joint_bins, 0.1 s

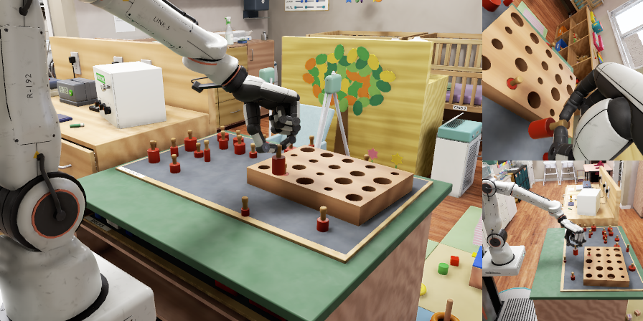R joints -4 -1 120 -65 43 41, 596 -82 161, -3 -36 -93, 96 -28 8, 2, tips 25 49 154, 26 80 156, 9 64 89, -15 60 80, -31 60 72. Torso joints 446. Base. Camera -171 -627 494, 70 62 -35, 65 -76 -3

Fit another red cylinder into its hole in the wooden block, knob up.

123 135 119 130 129 124 0 128 128 128 128 128 128 128 128 128 128 128 128 128 128 128 128 128 128 128
